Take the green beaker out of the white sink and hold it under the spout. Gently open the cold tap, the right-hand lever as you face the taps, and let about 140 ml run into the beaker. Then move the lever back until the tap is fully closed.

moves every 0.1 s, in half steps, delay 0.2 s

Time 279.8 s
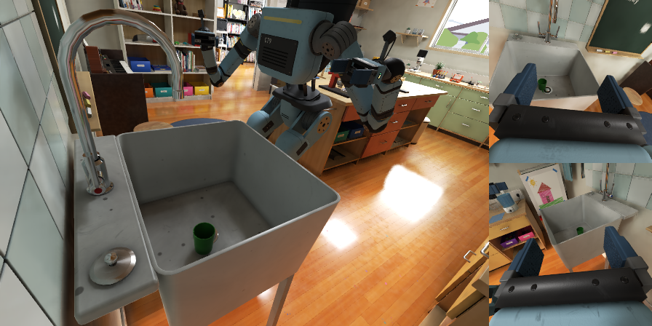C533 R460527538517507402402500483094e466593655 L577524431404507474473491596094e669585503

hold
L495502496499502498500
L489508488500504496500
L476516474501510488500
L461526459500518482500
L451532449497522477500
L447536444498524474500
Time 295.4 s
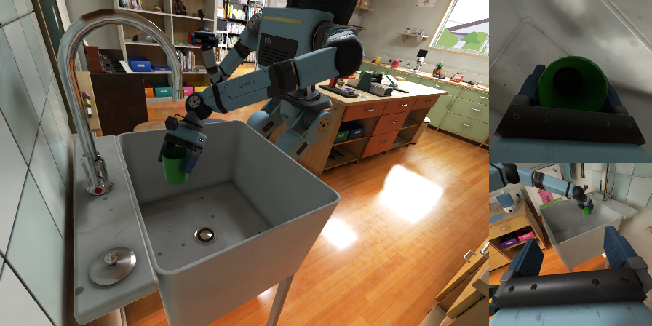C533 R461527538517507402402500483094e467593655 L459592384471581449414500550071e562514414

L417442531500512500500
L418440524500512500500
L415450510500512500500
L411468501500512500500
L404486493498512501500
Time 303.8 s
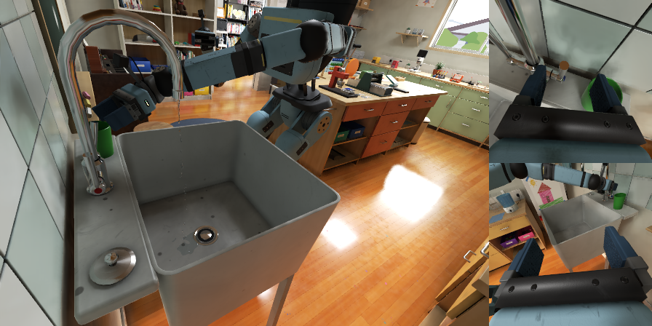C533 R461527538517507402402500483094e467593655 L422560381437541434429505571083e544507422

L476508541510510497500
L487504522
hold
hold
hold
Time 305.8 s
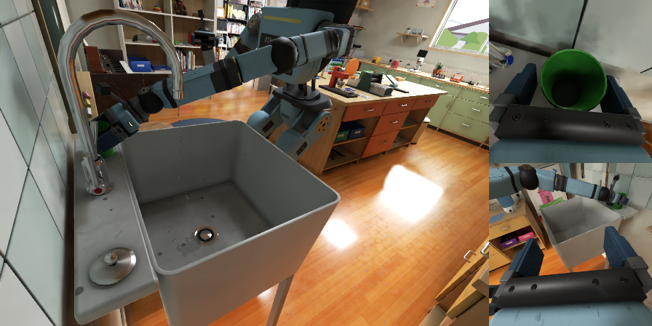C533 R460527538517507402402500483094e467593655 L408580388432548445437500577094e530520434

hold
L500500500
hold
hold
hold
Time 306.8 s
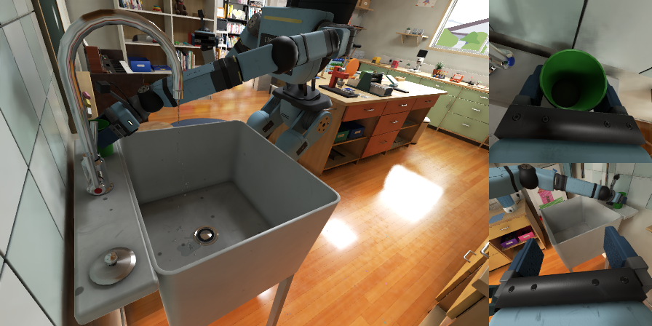C533 R460528538517507402402500482094e467593655 L409578389433548444436500577069e532518432

L585494499500472500500e557474457
L597504500502468499500e554478461
L599506501502466499500
L602508502500466500500
L602508502500466500500
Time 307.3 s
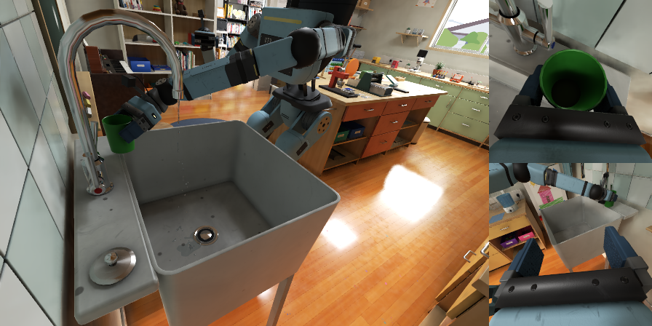C533 R460527538517507402402500482094e466593654 L429575389447549431421500561069e547512421

L605508503500464500500
L605508503500464500500e545496479
L603510499499466498500e545492482
L593512493499468498500
L563520479502476499500
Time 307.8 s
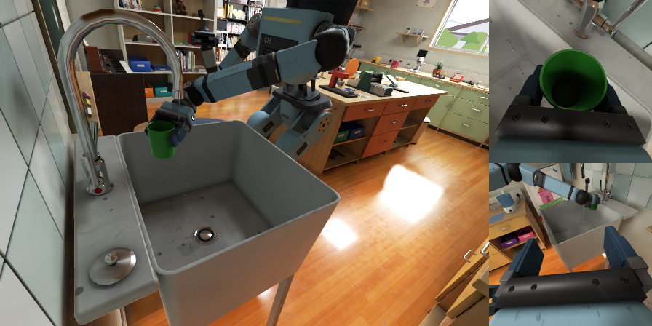C533 R460527538518507402402500482094e467593655 L457576390471548417405499532069e561510414

L534526465502486499500
L508530453
L497530450500498500500
L494520462
L495512478
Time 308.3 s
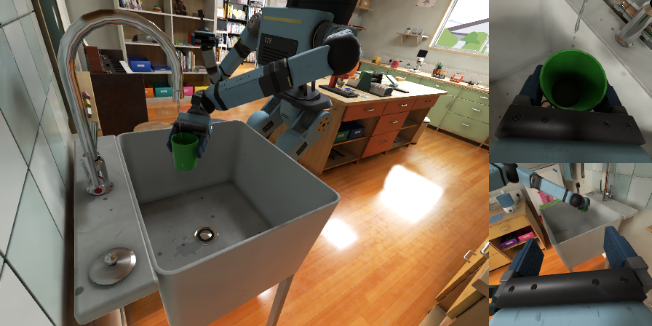C533 R460527538517507402402500483094e467593655 L469583381484549414402500518069e564514413

L497506490
hold
hold
hold
hold
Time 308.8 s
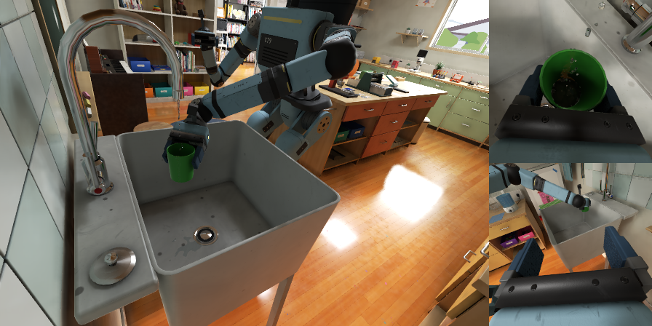C533 R460527538517507402402500483094e467593655 L468585377484549414402500518069e563515413

hold
hold
hold
hold
hold
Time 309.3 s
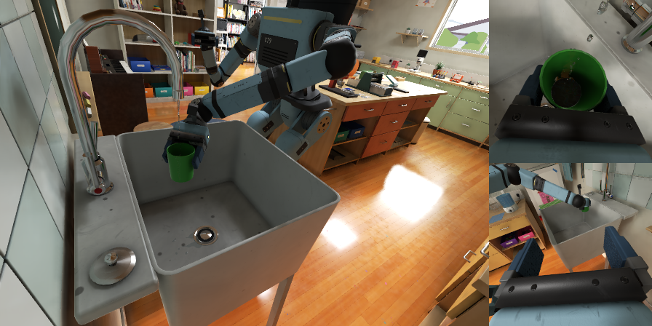C533 R460527538517507402402500483094e467593655 L468585377484549414402500518069e563515413

hold
hold
hold
hold
hold
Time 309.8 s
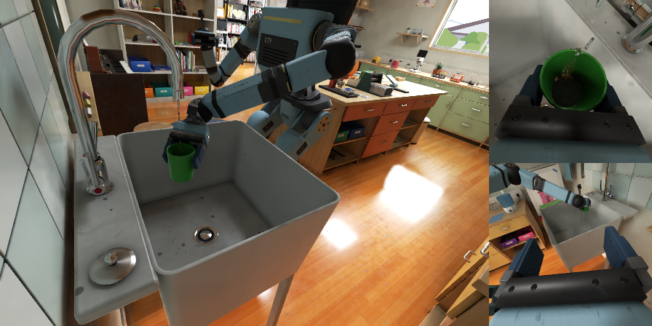C533 R460527538517507402402500483094e467593655 L468585377484549414402500518069e563515413

hold
hold
hold
hold
hold
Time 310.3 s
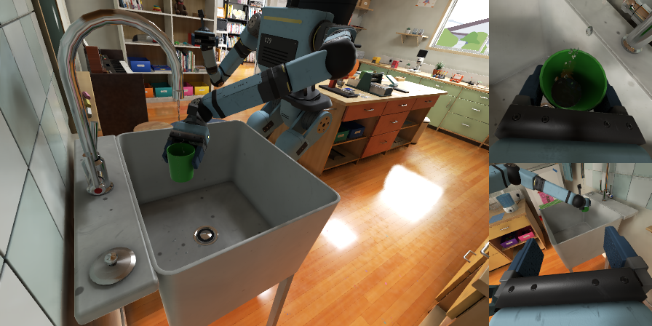C533 R460527538517507402402500483094e467593655 L468585377484549414402500518069e563515413

hold
hold
hold
hold
hold
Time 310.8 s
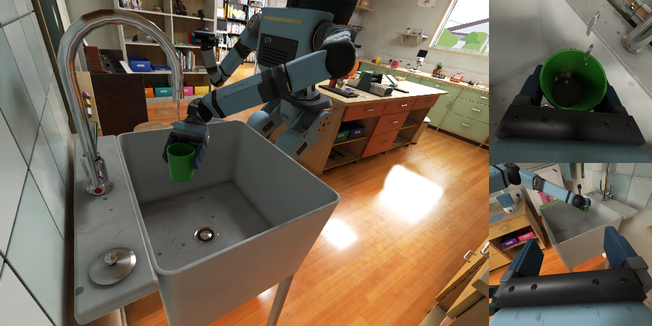C533 R460527538517507402402500483094e467593655 L468585377484549414402500518069e563515413

hold
hold
hold
hold
hold
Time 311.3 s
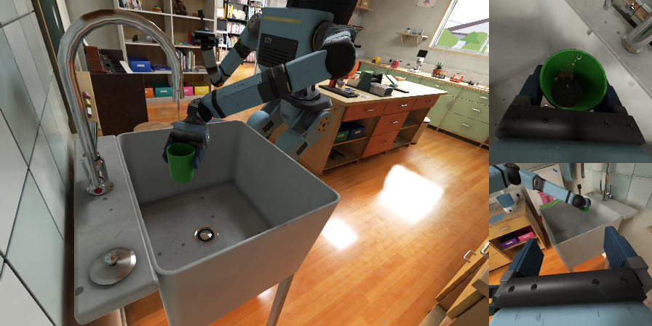C533 R460527538517507402402500483094e467593655 L468585377484549414402500518069e563515413

hold
hold
hold
hold
hold
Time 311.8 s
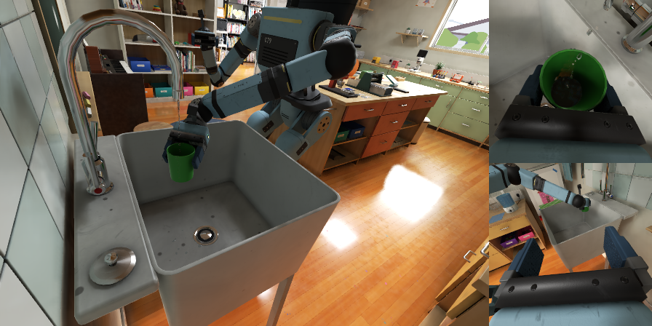C533 R460527538517507402402500483094e467593655 L468585377484549414402500518069e563515413

hold
hold
hold
hold
hold
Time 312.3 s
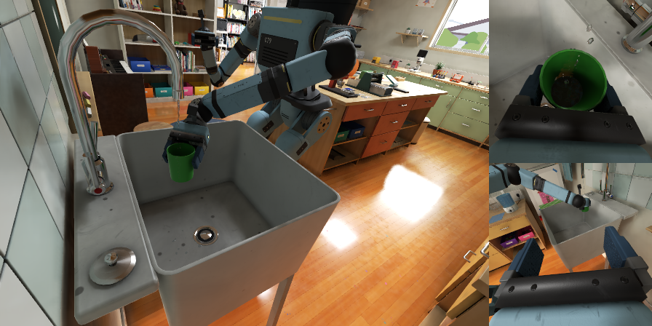C533 R460527538517507402402500483094e467593655 L468585377484549414402500518069e563515413

hold
hold
hold
hold
hold
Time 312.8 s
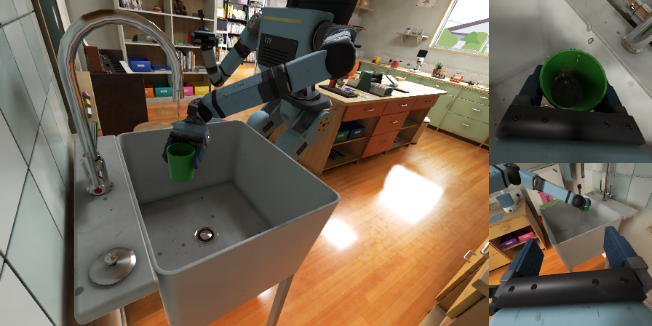C533 R460527538517507402402500483094e467593655 L468585377484549414402500518069e563515413

hold
hold
hold
hold
hold
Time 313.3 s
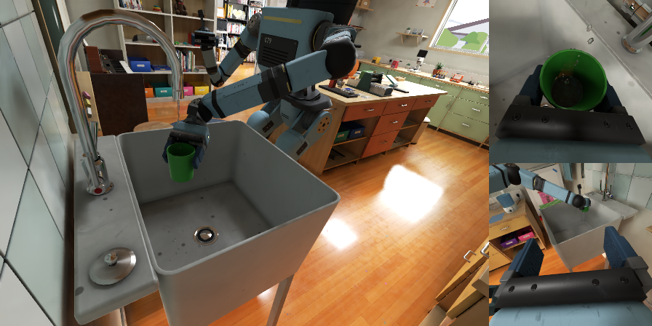C533 R460527538517507402402500483094e467593655 L468585377484549414402500518069e563515413

hold
hold
hold
hold
hold
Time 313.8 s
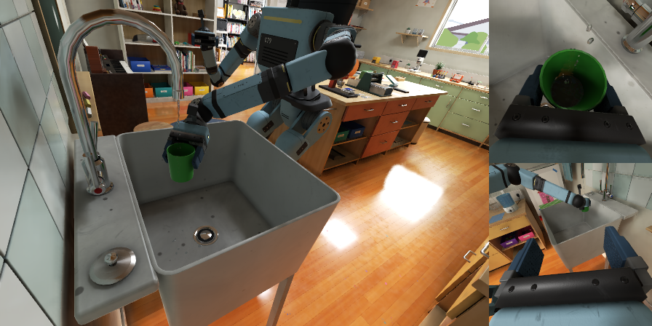C533 R460527538517507402402500483094e467593655 L468585377484549414402500518069e563515413

hold
hold
hold
hold
hold
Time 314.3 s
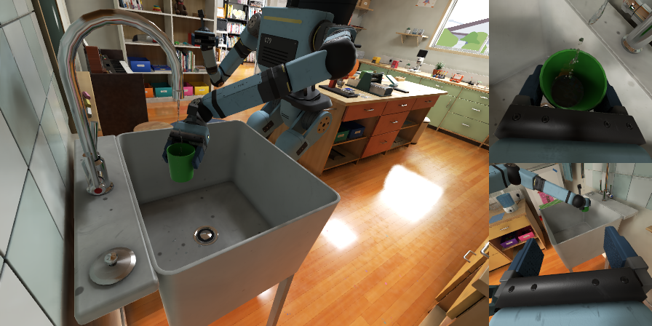C533 R460527538517507402402500483094e467593655 L468585377484549414402500518069e563515413

hold
hold
hold
hold
hold
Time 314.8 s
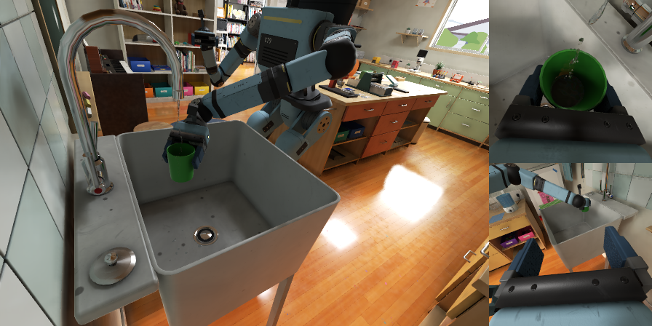C533 R460527538517507402402500483094e467593655 L468585377484549414402500518069e563515413

hold
hold
hold
hold
hold
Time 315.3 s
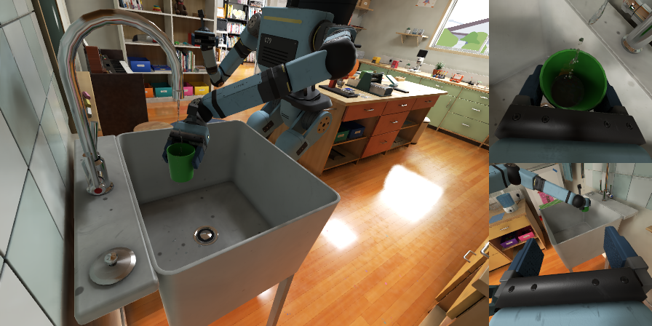C533 R460527538517507402402500483094e467593655 L468585377484549414402500518069e563515413

hold
hold
hold
hold
hold
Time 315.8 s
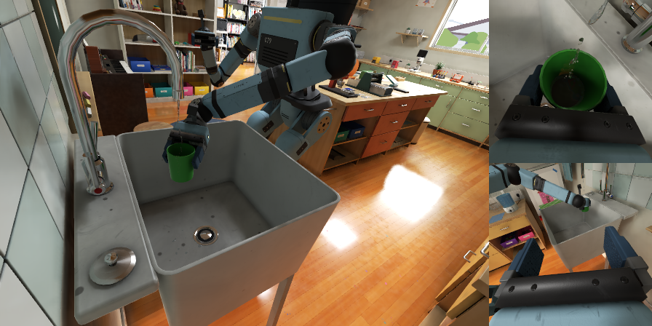C533 R460527538517507402402500483094e467593655 L468585377484549414402500518069e563515413

hold
hold
hold
hold
hold
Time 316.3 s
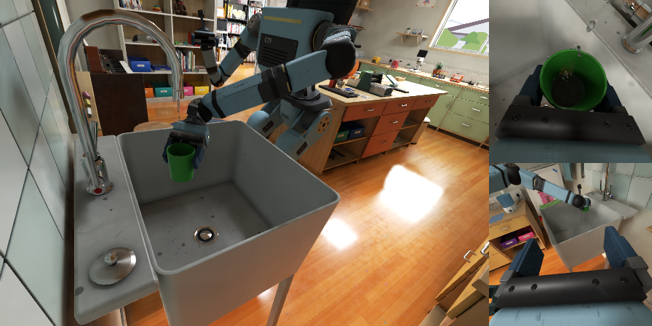C533 R460527538517507402402500483094e467593655 L468585377484549414402500518069e563515413

hold
hold
hold
hold
hold
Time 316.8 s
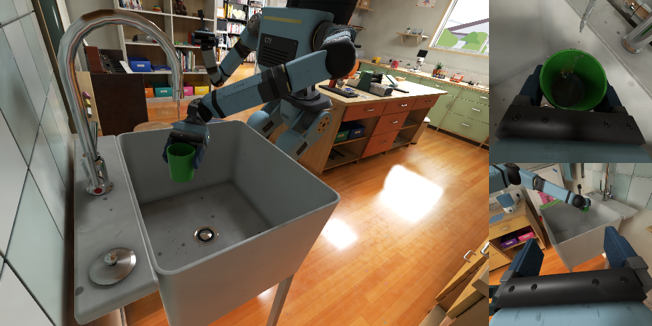C533 R460527538517507402402500483094e467593655 L468585377484549414402500518069e563515413

hold
hold
hold
hold
hold
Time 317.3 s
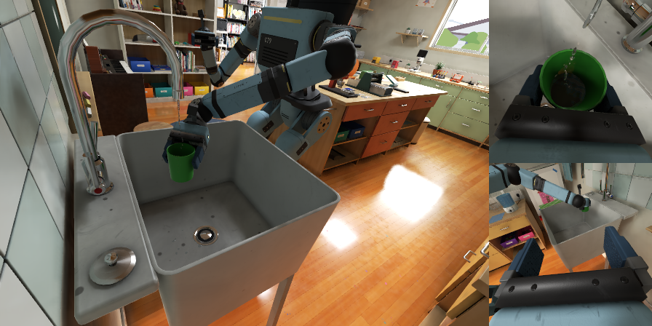C533 R460527538517507402402500483094e467593655 L468585377484549414402500518070e563515413

hold
hold
hold
hold
hold
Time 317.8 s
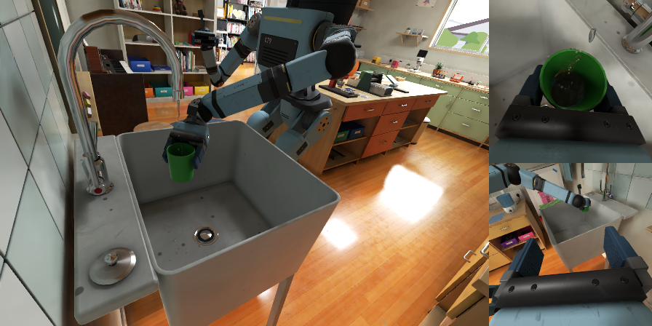C533 R460527538517507402402500483094e467593655 L468585377484549414402500518070e563515413

hold
hold
hold
hold
hold
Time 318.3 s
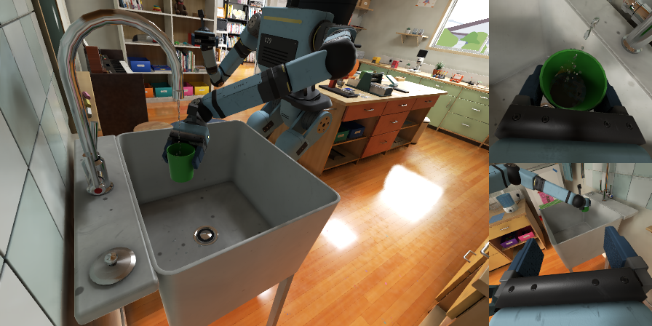C533 R460527538517507402402500483094e467593655 L468585377484549414402500518070e563515413

hold
hold
hold
hold
hold
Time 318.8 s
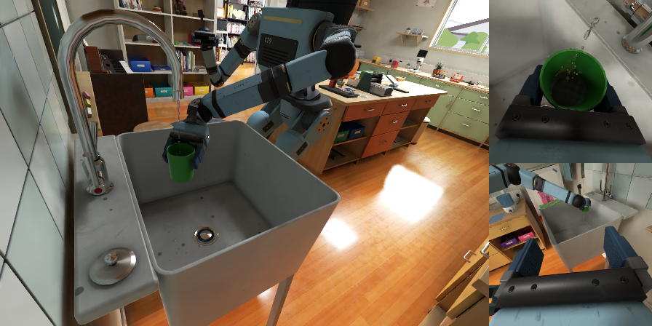C533 R460527538517507402402500483094e467593655 L468585377484549414402500518070e563515413

hold
hold
hold
hold
hold
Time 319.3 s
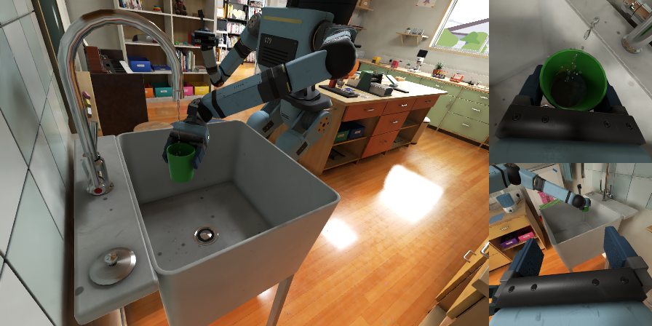C533 R460527538517507402402500483094e467593655 L468585377484549414402500518070e563515413

hold
hold
hold
hold
hold
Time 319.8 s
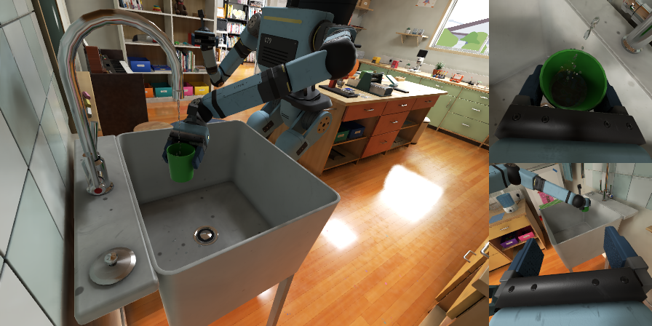C533 R460527538517507402402500483094e467593655 L468585377484549414402500518070e563515413

hold
hold
hold
hold
hold
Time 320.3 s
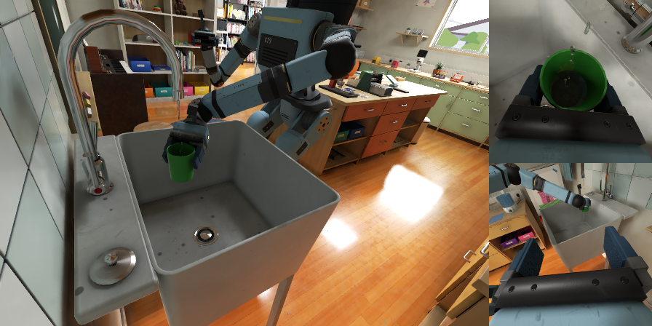C533 R460527538517507402402500483094e467593655 L468585377484549414402500518070e563515413

hold
hold
hold
hold
hold
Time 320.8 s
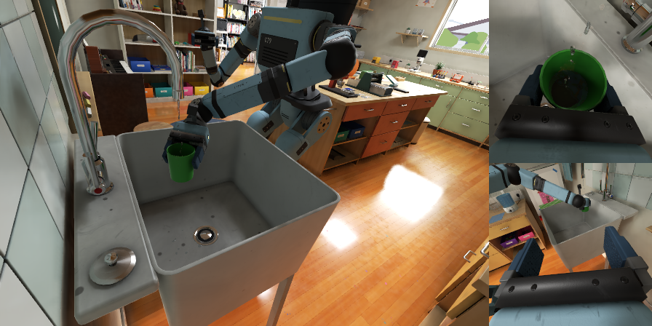C533 R460527538517507402402500483094e467593655 L468585377484549414402500518070e563515413

hold
hold
hold
hold
hold
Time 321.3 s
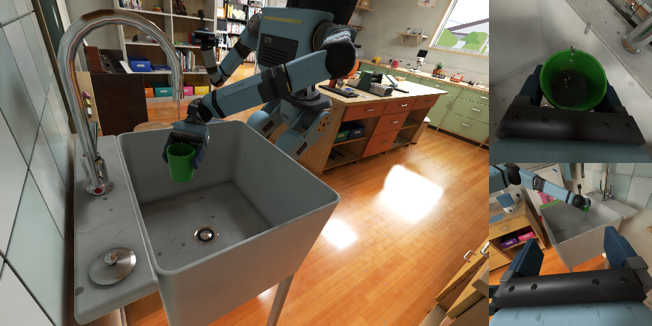C533 R460527538517507402402500483094e467593655 L468585377484549414402500518070e563515413

hold
hold
hold
hold
hold
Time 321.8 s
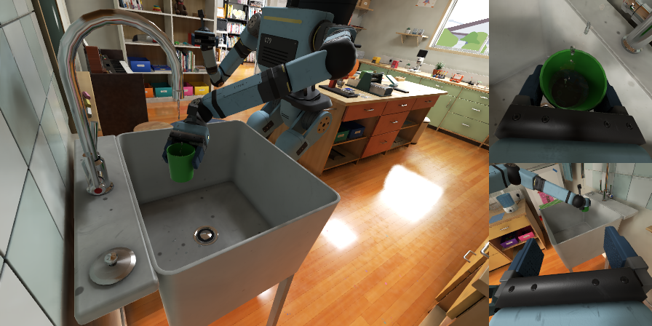C533 R460527538517507402402500483094e467593655 L468585377484549414402500518070e563515413

hold
hold
hold
hold
hold
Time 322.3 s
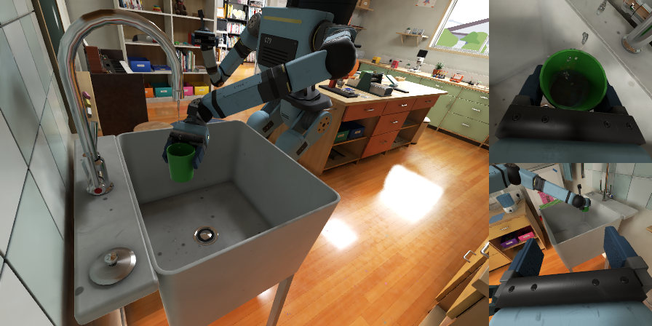C533 R460527538517507402402500483094e467593655 L468585377484549414402500518070e563515413

hold
hold
hold
hold
hold
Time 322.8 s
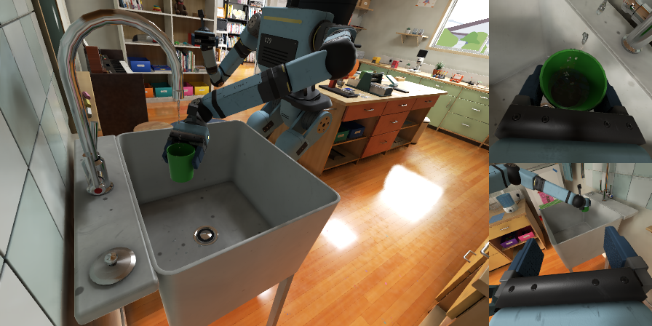C533 R460527538517507402402500483094e467593655 L468585377484549414402500518070e563515413

hold
hold
hold
hold
hold
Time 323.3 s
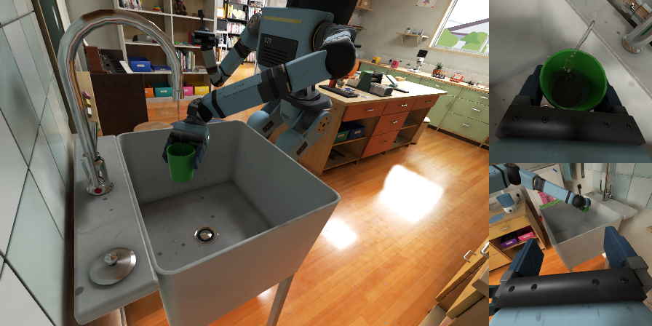C533 R460527538517507402402500483094e467593655 L468585377484549414402500518070e563515413

hold
hold
hold
hold
hold
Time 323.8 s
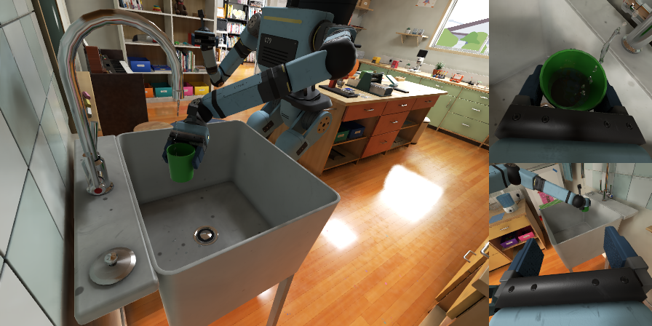C533 R460527538517507402402500483094e467593655 L468585377484549414402500518070e563515413

hold
hold
hold
hold
hold
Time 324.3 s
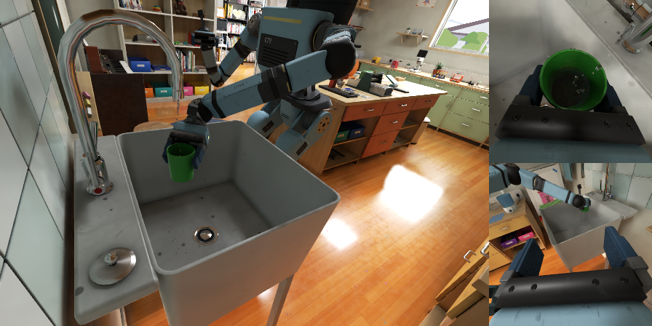C533 R460527538517507402402500483094e467593655 L468585377484549414402500518070e563515413

hold
hold
hold
hold
hold
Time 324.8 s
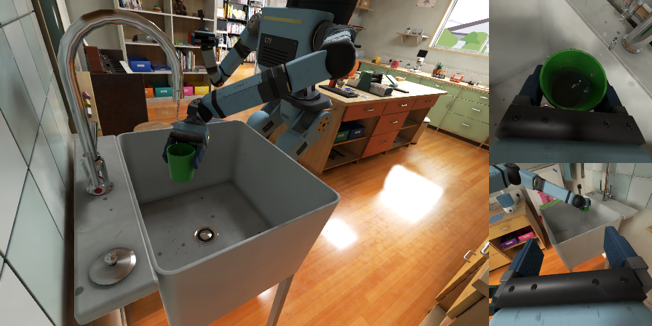C533 R460527538517507402402500483094e467593655 L468585377484549414402500518070e563515413

hold
hold
hold
hold
hold
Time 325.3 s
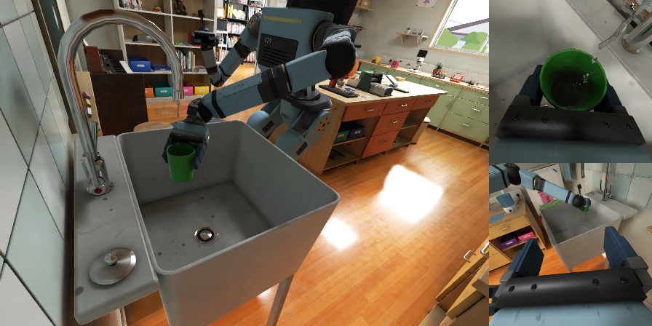C533 R460527538517507402402500483094e467593655 L468585377484549414402500518070e563515413

hold
hold
hold
hold
hold
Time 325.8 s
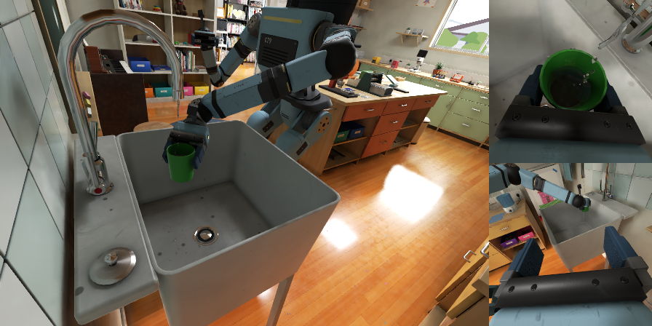C533 R460527538517507402402500483094e467593655 L468585377484549414402500518070e563515413

hold
hold
hold
hold
hold
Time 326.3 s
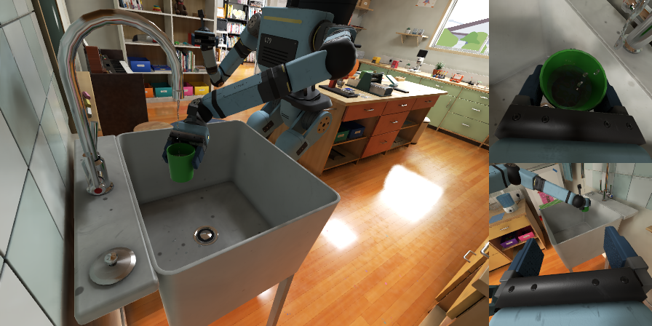C533 R460527538517507402402500483094e467593655 L468585377484549414402500518070e563515413

hold
hold
hold
hold
hold
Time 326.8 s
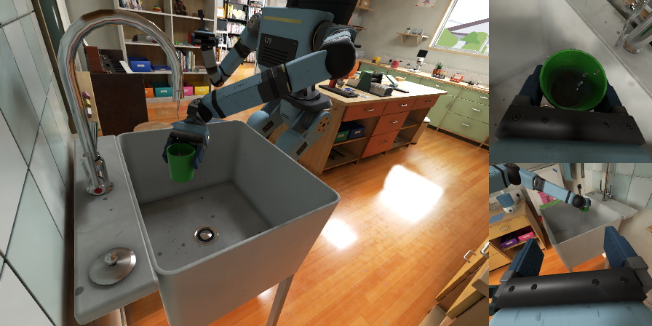C533 R460527538517507402402500483094e467593655 L468585377484549414402500518070e563515413

hold
hold
L502494508
L504490516
L507482530500500500504
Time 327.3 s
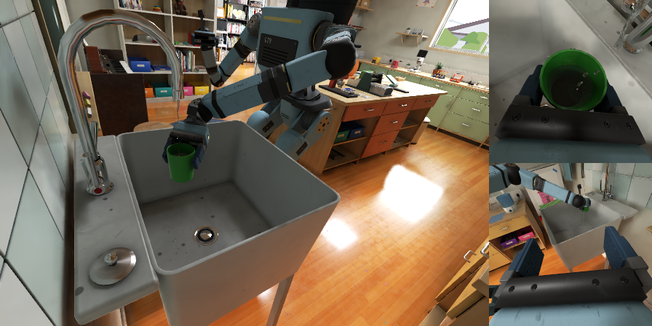C533 R460528538517507402402500483094e467593655 L468585377484549414402500518070e563515413

L507476544
L501472547500502500500e497480499
L490472541498506501500
L463478528500512500500
L438486514500520500500
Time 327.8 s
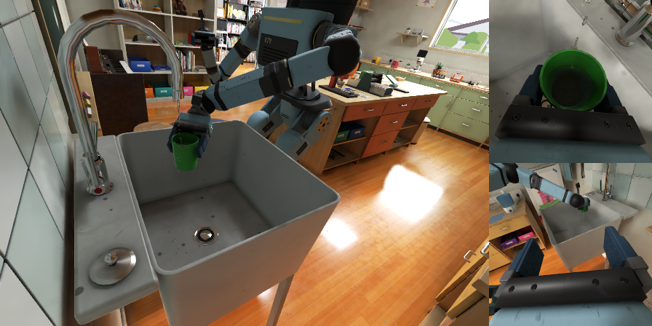C533 R461528538517507402402500482094e466593654 L469579387483549414402500519070e564511413

L418492506500528500500
L410492499500530500500
L409492497500530500500
L410494499500530500500e453502522
L410494499498530501500e452500525
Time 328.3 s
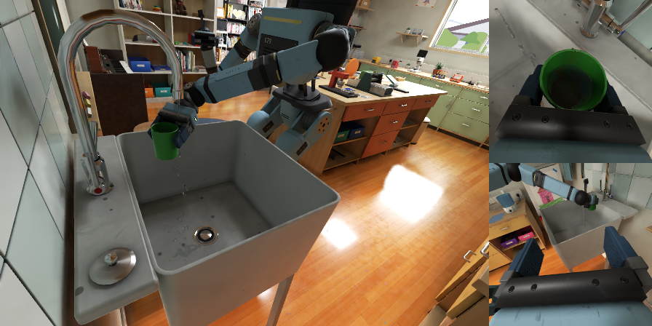C533 R460527538517507402402500483094e466593654 L449576389465549420408500540070e554511417

L411492498498530501500
L410492499500532500500
L410494499500532500500
L412496500500530500500
L420498498500526500500
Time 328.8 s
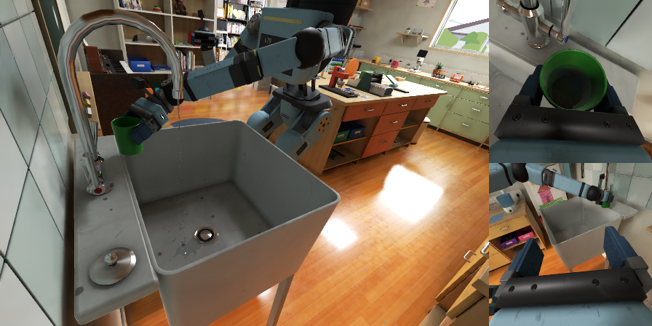C533 R460527538517507402402500483094e467593655 L424575389444549433424500564070e540513425

L441504499501520502500
L467514501499512503500
L487522500498506501500
L496524500
L502518499
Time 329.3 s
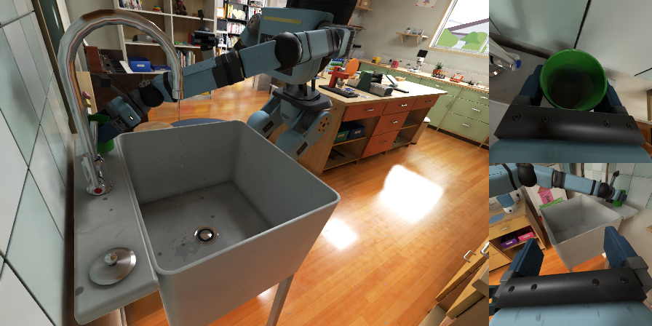C533 R460527538517507402402500483094e467593655 L408577389432548445437500577070e530519433

L500512500500500500524
hold
hold
hold
hold
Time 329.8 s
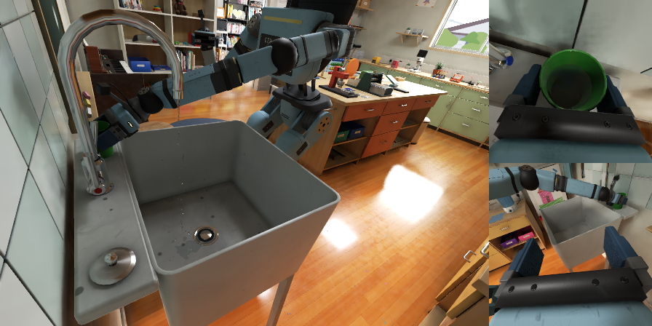C533 R460527538517507402402500483094e467593655 L408580388432548445437500578094e530521434

hold
hold
L505490504
L511474508
L521450514e524454472
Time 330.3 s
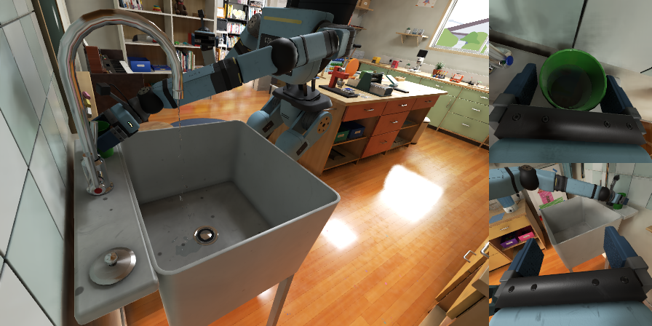C533 R460528538517507402402500483094e467593655 L408580389432548445437500578094e530520433

L529434517500498500460
L534430505498496501460
L537442485496494500460
L543460456491488500471
L546476432487484502500
